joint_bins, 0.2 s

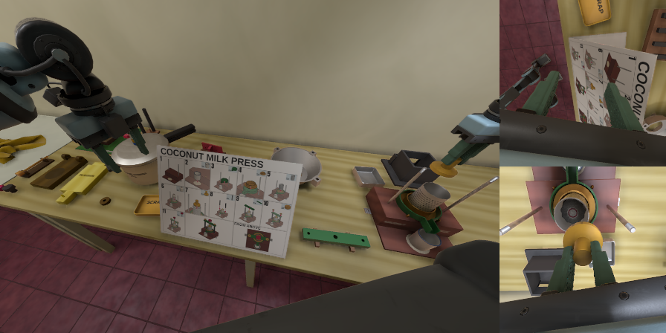R joints 145 88 -106 86 90 -103 9, 395 -627 267, 1 0 -100, 20 98 0, 22. L joints 128 38 -87 93 -79 100 105, 525 196 313, 0 0 -100, 75 -66 0, 60. Torso joints 421. Base. Head -12 45. Camera 186 -17 571, 69 -15 -71, -21 -98 0

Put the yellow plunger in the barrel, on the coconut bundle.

120 143 126 138 124 139 153 36 128 128 128 128 128 128 128 140 128 128 128 128 128 128
